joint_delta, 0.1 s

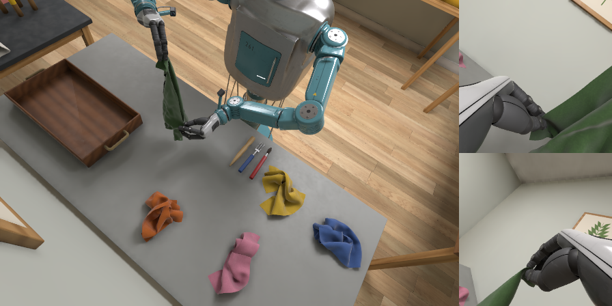R joints 101 54 -77 102 112 -20 -15, 565 -94 1279, 43 63 -65, 37 53 76, 0, tips 16 42 122, 21 56 124, 5 57 123. L joints 83 23 -110 102 161 65 14, 588 -16 1017, 57 -81 -18, -82 -57 0, 0, tips 14 -39 125, 21 -49 125, 3 -48 126. Torso joints 325. Base. Camera 949 357 1792, -44 -20 -87, -60 79 12

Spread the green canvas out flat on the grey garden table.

R523506469512462520549501t501505498i500495498m500499500 L514518489502486458493500t503483494i498511496m501504498 B500500500
